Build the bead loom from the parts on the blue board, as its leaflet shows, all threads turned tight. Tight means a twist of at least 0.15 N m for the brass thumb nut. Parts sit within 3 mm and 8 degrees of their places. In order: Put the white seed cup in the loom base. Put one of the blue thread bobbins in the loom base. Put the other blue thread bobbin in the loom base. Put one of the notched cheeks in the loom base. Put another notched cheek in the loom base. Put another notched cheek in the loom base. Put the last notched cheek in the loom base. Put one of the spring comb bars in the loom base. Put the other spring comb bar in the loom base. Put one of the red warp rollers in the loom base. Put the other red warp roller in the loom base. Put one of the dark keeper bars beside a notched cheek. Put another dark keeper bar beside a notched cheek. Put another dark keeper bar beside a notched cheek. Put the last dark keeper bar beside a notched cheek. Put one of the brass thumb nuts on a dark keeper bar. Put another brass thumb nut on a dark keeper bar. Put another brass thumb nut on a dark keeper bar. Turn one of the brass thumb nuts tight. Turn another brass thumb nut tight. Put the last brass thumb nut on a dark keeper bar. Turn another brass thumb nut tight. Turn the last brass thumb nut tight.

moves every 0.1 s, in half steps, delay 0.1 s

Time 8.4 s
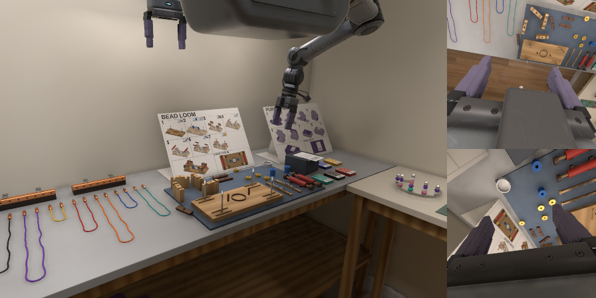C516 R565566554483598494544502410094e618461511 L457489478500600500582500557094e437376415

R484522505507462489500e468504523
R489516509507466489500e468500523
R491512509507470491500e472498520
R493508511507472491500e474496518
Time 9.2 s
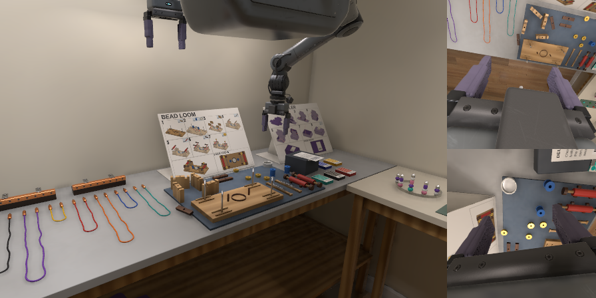C516 R561572558499600499579501438094e607460519 L457489478500600500582500557094e437377415

R498500502502496498500
hold
hold
hold
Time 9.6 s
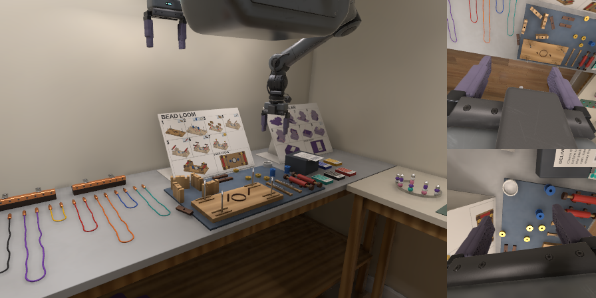C516 R560572558500600500581500441094e606460519 L457489478500600500582500557094e437376414

R497524508498500500489 L487520491500496500500
R493552515498500500471 L470542479500490500500
R486576521 L457562470500484500500e451528512
R488588523500500500468 L451574465500480500500e434540514
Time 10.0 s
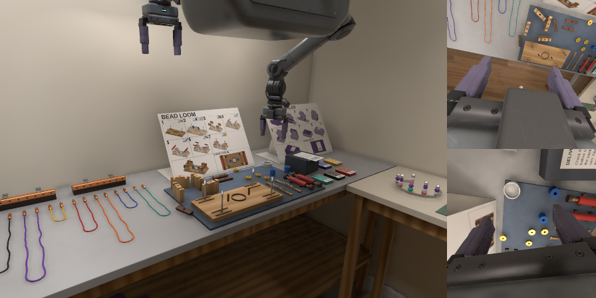C516 R559582562500600499581499441084e599466522 L452498474500600500578500562094e431380416

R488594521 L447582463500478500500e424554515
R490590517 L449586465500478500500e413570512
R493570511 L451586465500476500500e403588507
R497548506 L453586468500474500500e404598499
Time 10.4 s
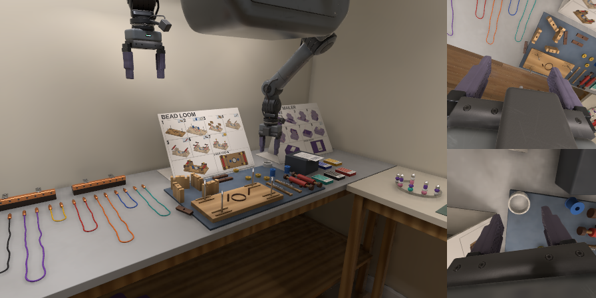C516 R557601565500600499581499441062e586478523 L440517466500600500566500575094e411395419

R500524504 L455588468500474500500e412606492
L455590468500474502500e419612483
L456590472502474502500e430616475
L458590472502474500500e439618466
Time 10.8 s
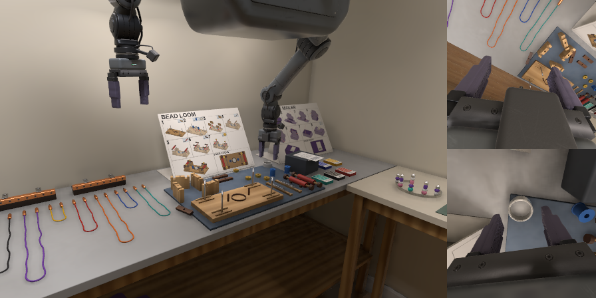C516 R557604566500600499581499441062e584480522 L431536459500600500549500587094e393420415

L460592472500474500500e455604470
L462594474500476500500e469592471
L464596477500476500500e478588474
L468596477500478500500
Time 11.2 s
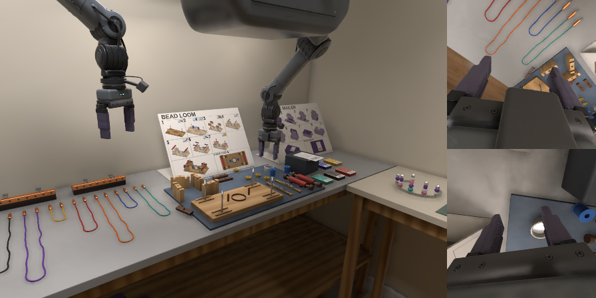C516 R557604565500600499581499441062e583480522 L422558453501600499532500595094e385442408

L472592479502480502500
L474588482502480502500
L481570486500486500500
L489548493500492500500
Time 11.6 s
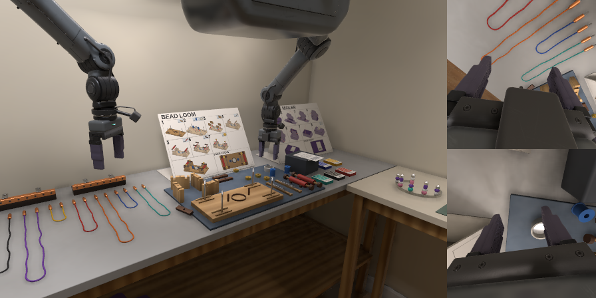C516 R557604565500600499581499441062e583480522 L416576449500600499518501598094e385454407

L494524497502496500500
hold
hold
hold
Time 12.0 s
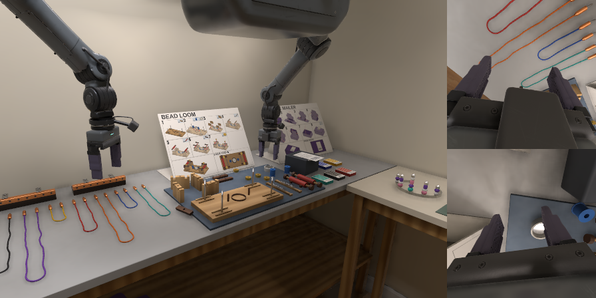C516 R557604566500600499581499441062e583480522 L416580449500600500517500599094e385456406

hold
hold
R497490486
R497482468502500502500
R499490450
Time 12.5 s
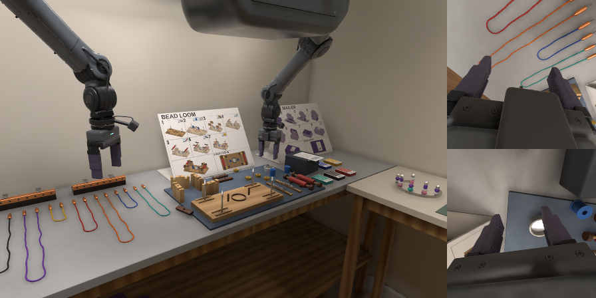C516 R556602562500600500581500441062e588478522 L416579449500600500517500599094e385456406

R498502438500500500500
R495510445 L500500500
R495512463
R500508482
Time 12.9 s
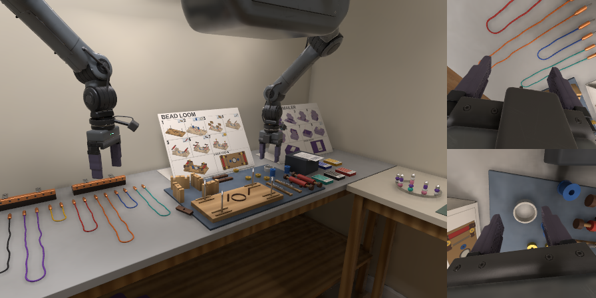C516 R556604551500600500581500441062e593477520 L416579449500600500517500599094e385456407

R499504494
hold
R500500500
R500502500
R500520500
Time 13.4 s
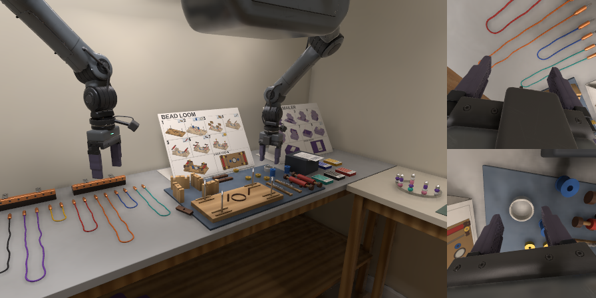C516 R555604550500600500581500441062e593477520 L416580449500600500517500599094e385456407

R500538500
R500540498
R500532500
R500518500
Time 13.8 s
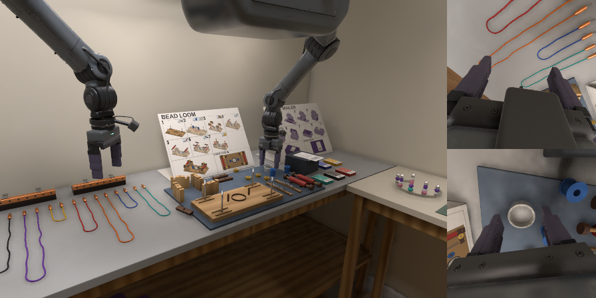C516 R555611550500600500581500441062e589483519 L416580449500600500517500599094e385456407

R500506500
hold
R500500500500500500497
hold
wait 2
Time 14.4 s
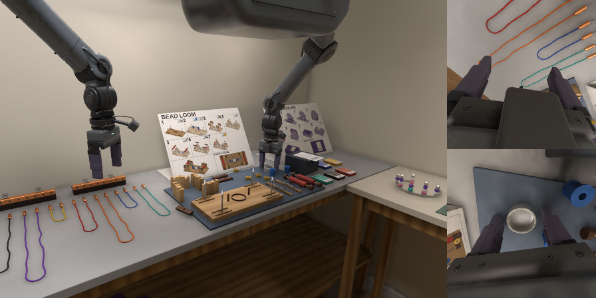C516 R555613550500600500581500441062e589483519 L416580449500600500517500599094e385456407

hold
R500500500500500500497
hold
R500500500500500500497
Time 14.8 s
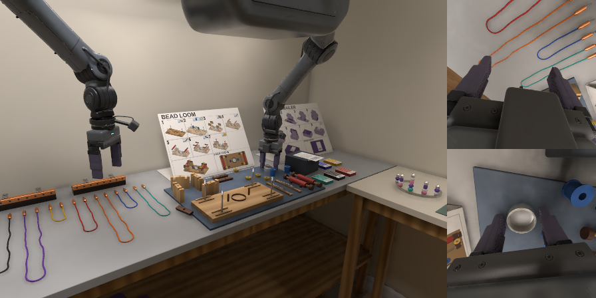C516 R555613550500600500581500441056e589483519 L416580449500600500517500599094e385456407

hold
R500500500500500500497
hold
R500500500500500500497
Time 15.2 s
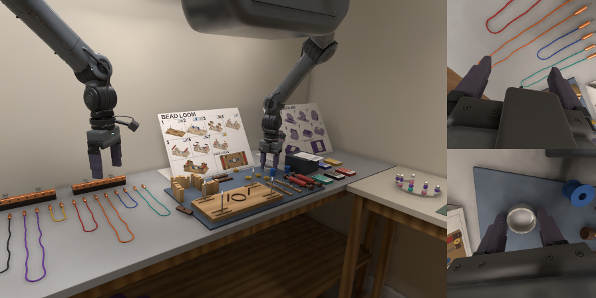C516 R555613550500600500581500441050e589483519 L416580449500600500517500599094e385456407

hold
R500500500500500500497
hold
R500500500500500500497
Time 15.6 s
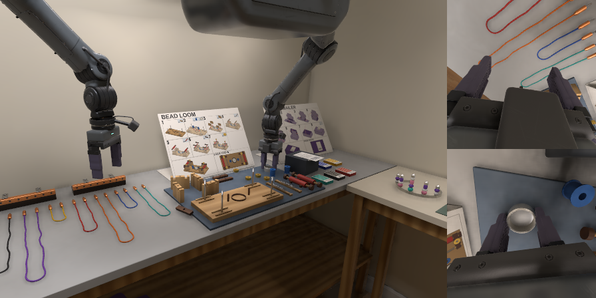C516 R555613550500600500581500441043e589483519 L416580449500600500517500599094e385456407

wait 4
R500474498
R497448494
R490428479
R478424456e542450504
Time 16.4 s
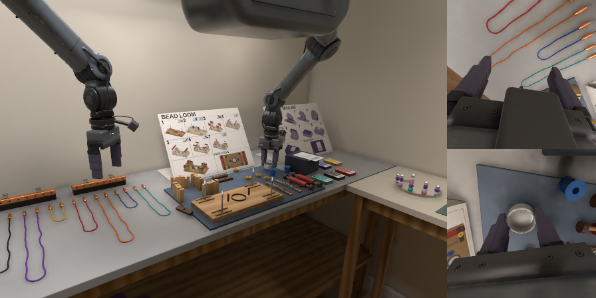C516 R555605549500600500581500441043e595477520 L416580449500600500517500599094e385456407

R470432437
R463442424
R460454416
R458462414
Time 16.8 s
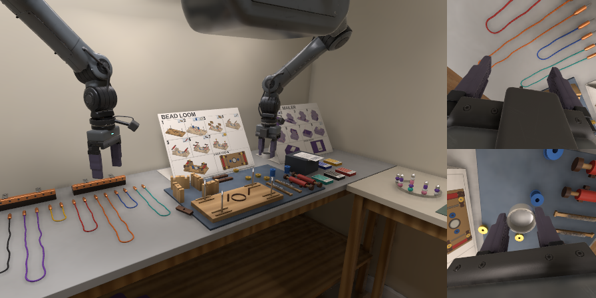C516 R548591534500600500581501441043e601470519 L416580449500600500517500599094e385457407

R456472412
R456478410
R454486407e469514509
R454492407e459518512
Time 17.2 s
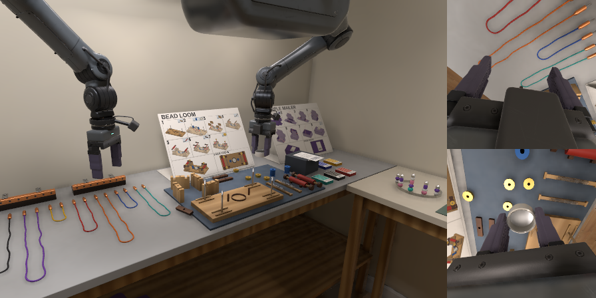C516 R538584515499600500581501441043e598472520 L416580449500600500517500599094e385457407

R454498409
R456506408
R454514407
R454522409
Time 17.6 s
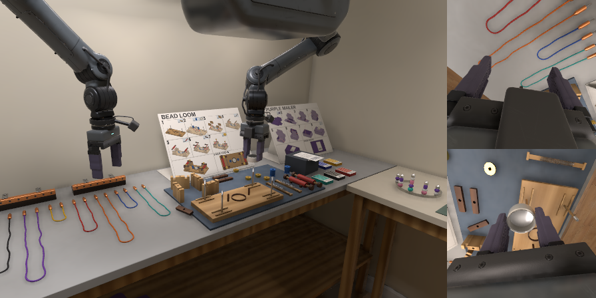C516 R528585494500600500581500441043e586480521 L416579449500600500517500599094e385457407

R458532412
R461540418e429554483
R468544433e440546480
R474542451
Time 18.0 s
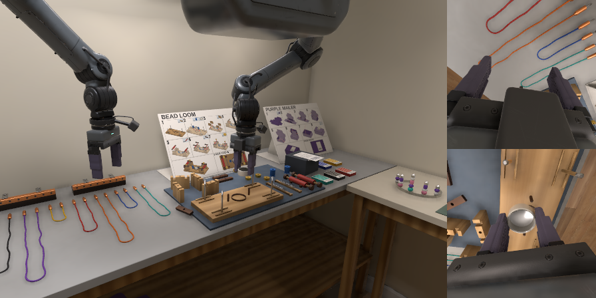C516 R519592475500600500581500441043e571492518 L416580449500600500517500599094e385457407

R488538475
R497534492
R500520502
hold
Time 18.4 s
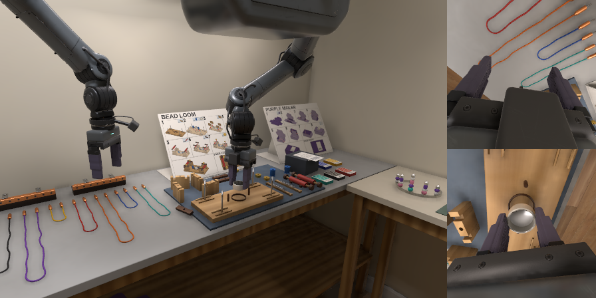C516 R516601470500600500581500441043e568497515 L416580449500600500517500599094e385457407

hold
hold
R500512498
R500522498
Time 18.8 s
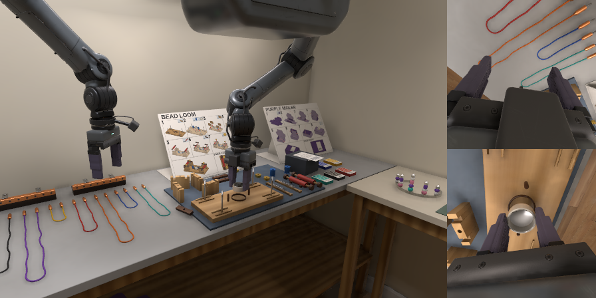C516 R516602471500600500581500441043e568497515 L416579449500600500517500599094e385457407

R500526498
R500526502
R500522500
R500516500
